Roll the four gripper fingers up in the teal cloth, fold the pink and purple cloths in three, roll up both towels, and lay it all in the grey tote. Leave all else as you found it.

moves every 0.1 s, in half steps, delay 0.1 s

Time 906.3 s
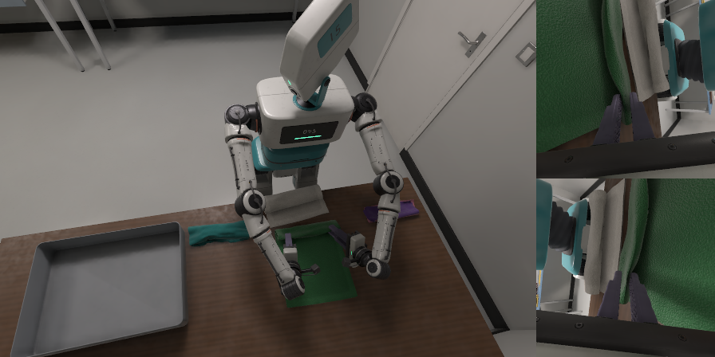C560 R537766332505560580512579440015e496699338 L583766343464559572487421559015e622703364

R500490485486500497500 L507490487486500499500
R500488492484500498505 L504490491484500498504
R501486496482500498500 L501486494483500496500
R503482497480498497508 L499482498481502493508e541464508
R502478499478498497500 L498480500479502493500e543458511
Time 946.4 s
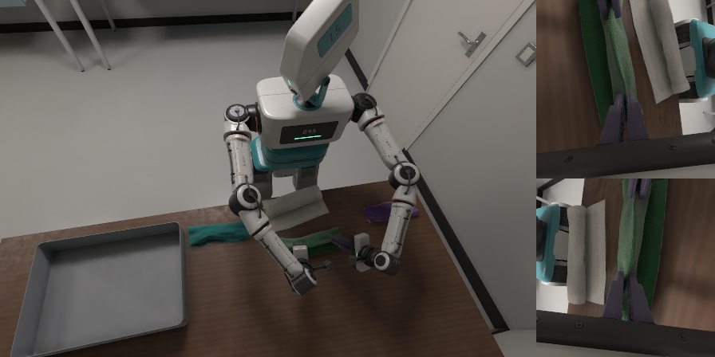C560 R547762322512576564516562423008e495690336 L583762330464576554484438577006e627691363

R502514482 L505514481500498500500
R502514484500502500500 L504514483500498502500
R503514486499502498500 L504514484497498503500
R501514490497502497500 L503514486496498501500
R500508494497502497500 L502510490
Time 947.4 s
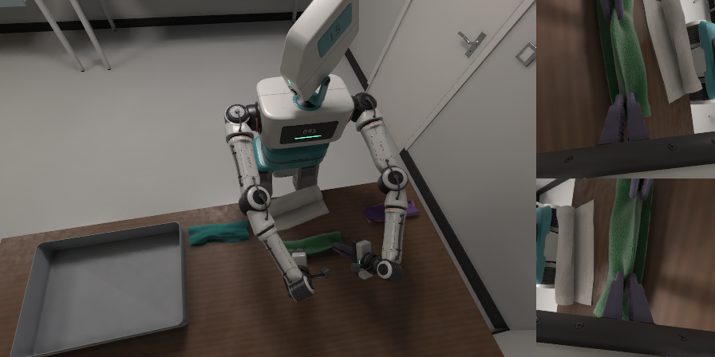C560 R548766317515577562516560422008e501695338 L584766325462577552484439578006e620695362

R502506492496500499500 L502508492496500499500
R502508490494500499500 L502508490494500499500
R501508488492500498500 L502508490492500498500
R501508488492500498500 L502508490492500498500
R503508488494500500500 L502510490494500499500
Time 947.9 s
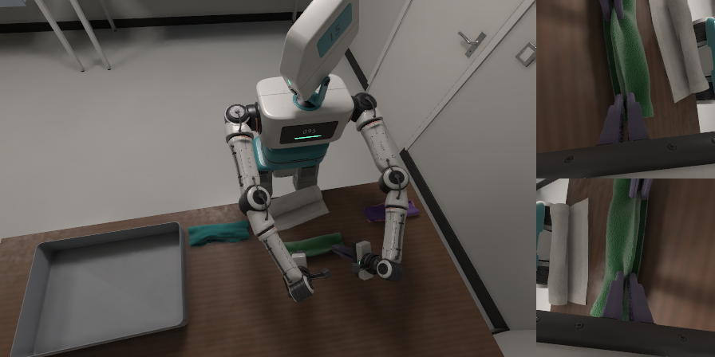C560 R549768315516579559517556419008e500694337 L585768323462579548483444581007e621694362

R502506492496500501500 L502508492
hold
R499504496 L500504498498500500500
L500504498
hold
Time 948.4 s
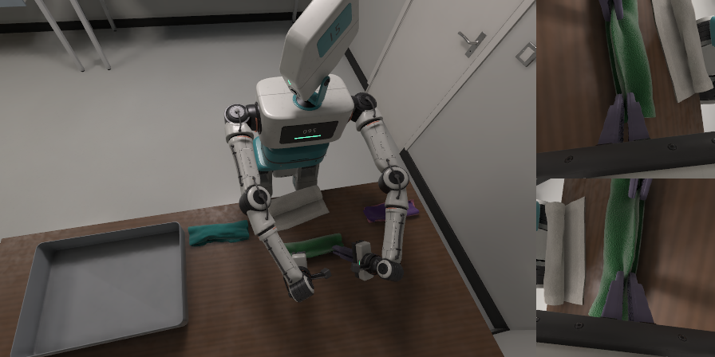C560 R549768315516580558517555418008e501695338 L585768322462580547483444581007e621694362

R500502498498500500508
R500502500 L500504500e506490501
R500502502498500500510 L499502504498500500506
R500502502498500500505
R500500502498500500512 L500502502498500500513
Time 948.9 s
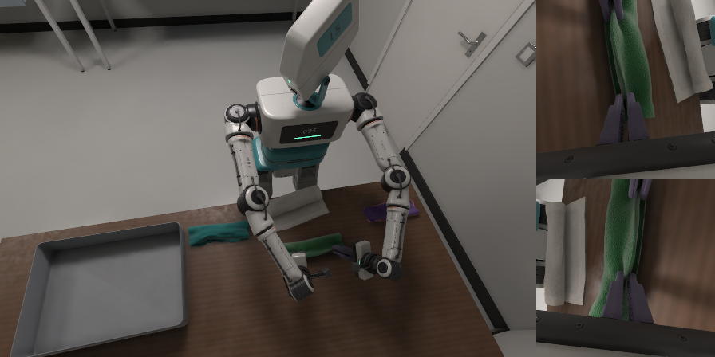C560 R549768315516580557517555418018e499694337 L585768322462580546483445582013e622693362

L500498502
R500496502 L500494502
R500494500498500500500 L500494500498500500500
R499492496496500499500 L501494496496500499500
R496490491492500498500e474474496 L506492493492500500500
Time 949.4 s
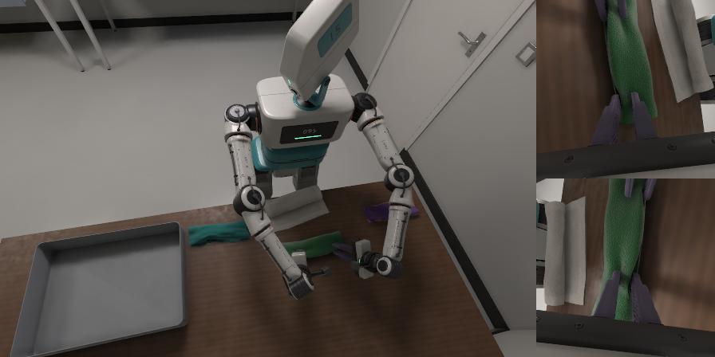C560 R549767315516581556517553417020e495692336 L585767322463581545483446583020e625691363

R497490489488500497500 L506488491488500499500
R496488491486500497500 L506486491486500497500
R498486493486500497504 L503486495486500497504
R499484496486500499500 L503484497486500497500
R500482500486500499508 L502482500486500497508
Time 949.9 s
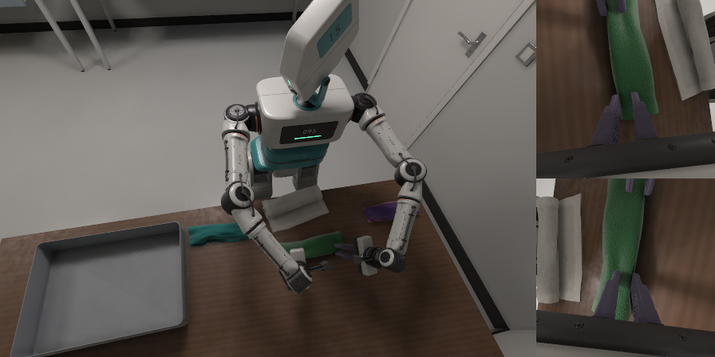C560 R548764313518587545518542411020e486683335 L586764321465587534482458589024e634685366

R501480504486500499500 L499480506487500495500
R500478508484498500503 L496478509485502494503
R499474512481498501500 L493474511484502492500e528454519
R500472515481498501503 L494472515482502491503
R500470516479498501500e473446510 L491470518482502491500
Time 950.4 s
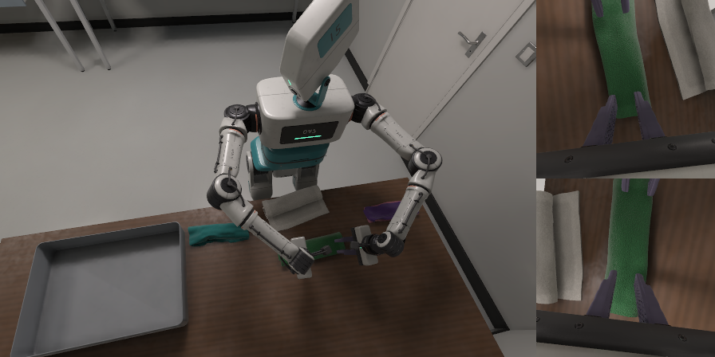C560 R548757315518594530519527406034e476672335 L585757323472594521480473594034e643674371

R502472517479498501500 L491472518484502492500
R501482513 L495482511489500493500
R499494504
R500500500500500500500
hold
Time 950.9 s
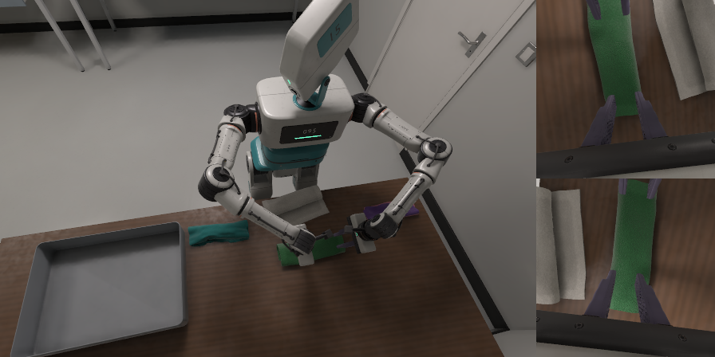C560 R548753318517596521520517404034e473665337 L584753326477596513479482596034e646669374

R500500500
B499500500
B491500500
B477500499
B462500499
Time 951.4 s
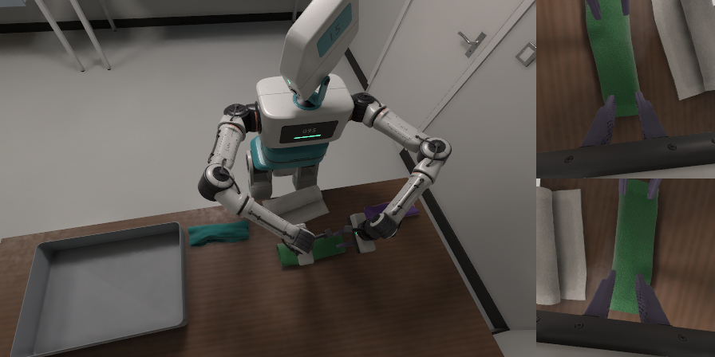C560 R547754322517596521520518404034e472665341 L583754330476596513480482596034e645669378

B451500499
B447500499
B450500499
B459500500
B473500500
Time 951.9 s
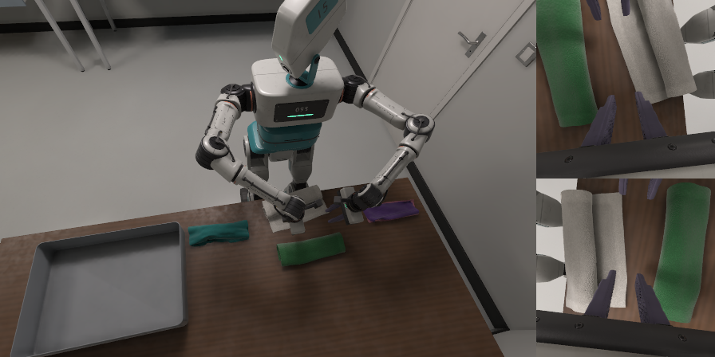C560 R542753348517596520520517403034e467665367 L577753356477596513480482596034e639669403

hold
hold
hold
hold
hold
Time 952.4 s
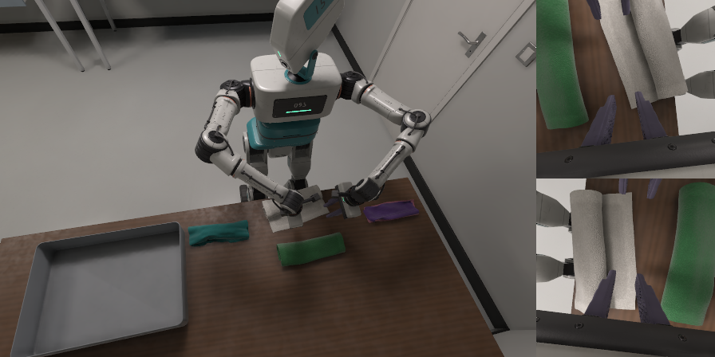C560 R541753350517596521520517403034e466665369 L577753358477596513480482596034e639669406

hold
hold
hold
hold
R491502512492498500503 L496502517493498496503
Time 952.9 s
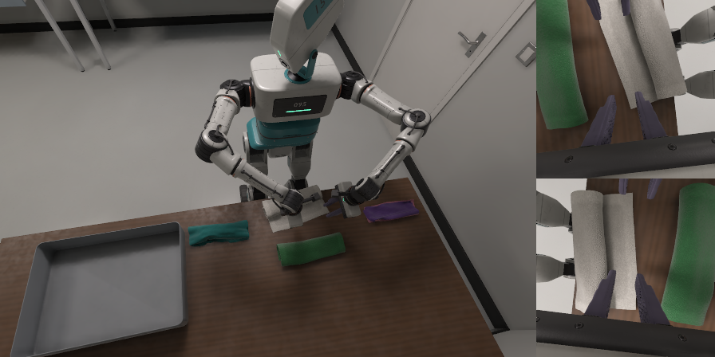C560 R541753350517596521520517403034e466665370 L577753358477596513480482596034e639669406

R482502524485494500505 L491502537487494493505
R476500531484492500500 L487500544486492490500
R478502531484494500508 L487502542486492490507
R478502530484494500500 L489502543485494492500e506468516
R478500530484492500503 L489502545485494492500e501466513
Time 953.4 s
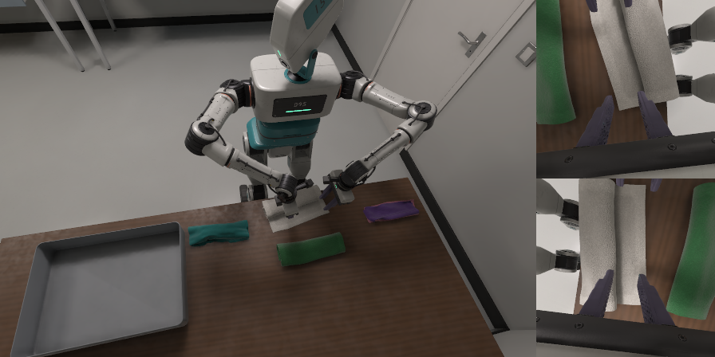C560 R536754358517598506525502403042e458659373 L574754369484599498473497596042e643661411

R476502529484492500500 L487502544485494492500e496468509
R476502529484494500500e483470516 L487502542485494492505
R478502530484494500500e488472515 L487500542486492490500
R478500530484492500505e483486512 L489500543486492490503
R478502531483492502500e481494510 L489502543485494492500
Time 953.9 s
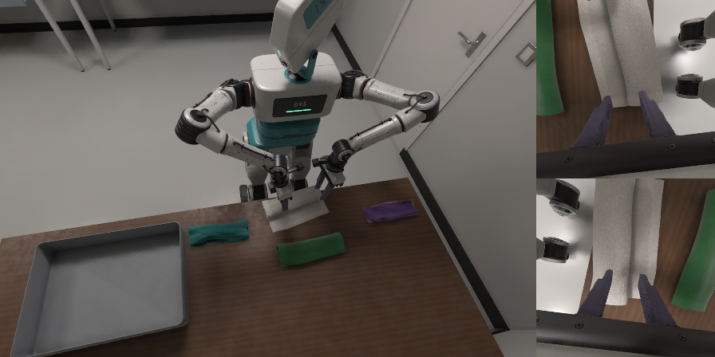C560 R529754366517598491532486406050e452652377 L571754381493598483467514594050e639653412

R481502528485494500500e482500508 L490502539487494493500
R488500515492496500500e484504504 L494500525493496494500
R495500505 L496500507499498498500
hold
hold
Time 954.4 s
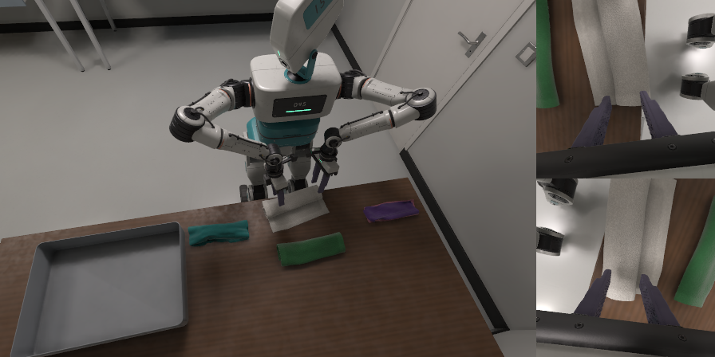C560 R527754370517597485535479409050e449652378 L569754386498597477465521591050e635650410

hold
hold
R494516509498500500503 L492514508498500500500
R488532515496500499504e494526492 L483530516496500499503
R485536517496500499500e488534491 L481536518494500499500
R488532514497500497506e487536493 L484534515496500499504
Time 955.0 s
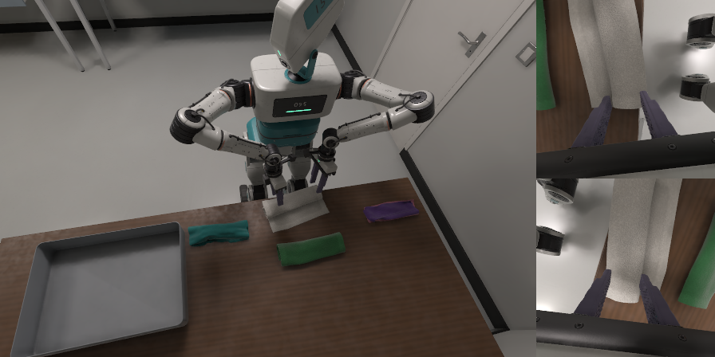C560 R525759372518597483535478409051e448657377 L567758389498597475465523591050e630653406

R493532511e494532492 L491532512499500498500
R494532507498500500500e500530492 L495530505497500497500
R498532501e498538491 L498532501
R500532498498500500500e492546492 L500532500
R500528498 L500528498
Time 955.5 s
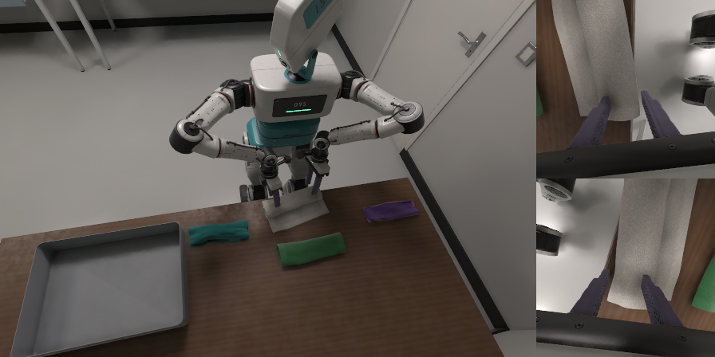C560 R523768374518596481535476409056e446667375 L565767391500596472466526590054e625660400

R500522498498502500497 L499522498498500500497
L500512500
R500504500500500500500
R500502502500498500494 L502504500500500500494
R500502502496500499487 L502504500498500500487
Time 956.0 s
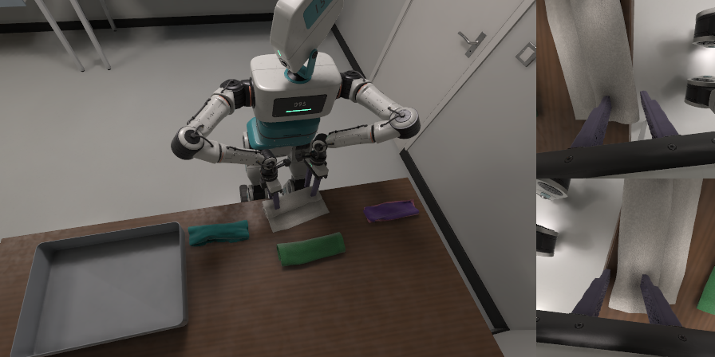C560 R524771373519596479534474410047e447670374 L565771390500596471466528590046e624662399

R498502501492500498500 L502504500494500499500
R498502501491500496490 L502504500491500496492
R500502502489500495490 L502504500489500495500
R500502502489500495494 L500502500489500495493
R500502502491500496500 L500502502489500495500
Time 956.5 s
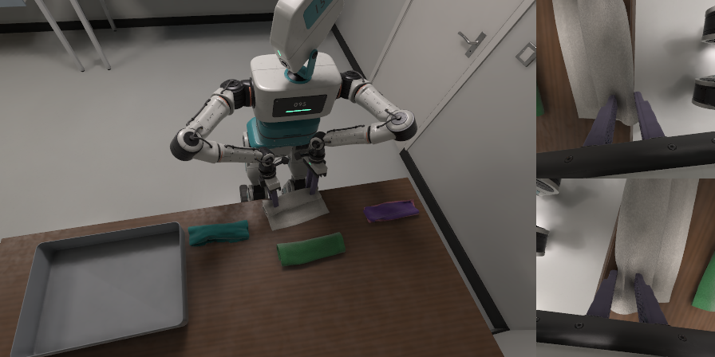C560 R523771374522593470533464413025e445673374 L565771390503593462467536587024e620664397

R500502500491500496492 L500502502489500495493
R500502500488500497500 L502502500489500495500
R498502500488500497491 L502502500489500495491
R498502500491500496500 L502502500491500496500
R498502500491500496494e491526504 L502502499491500496494
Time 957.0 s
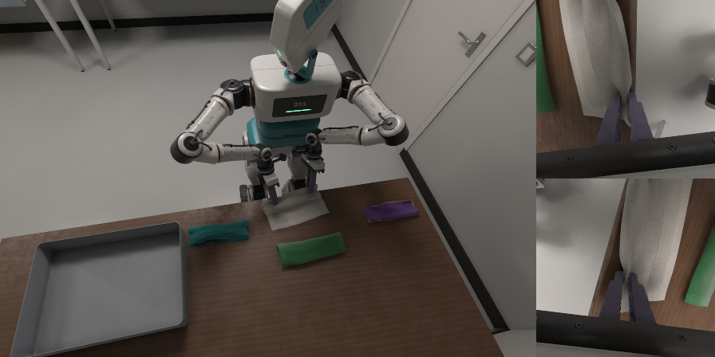C560 R524771374526588461532454417011e444677374 L565771390507588452469547582013e613667394

R498502500490500498494 L502502499492500498494
R498504500494500499500 L502504499496500499495
L502504499499500498495
hold
hold
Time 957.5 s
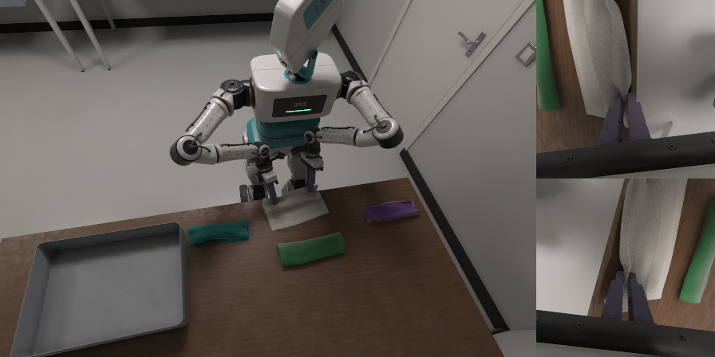C560 R524771374529585456531449420008e443681375 L565771390508585448470552580009e611669393

hold
L502502499
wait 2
R498496500507502504500 L503494497508500502500
R496486501515502506500 L503486497515502506500
R497482503519502507500 L505484497520502509500
R499482504521504507500 L502482499520504509500e555458528
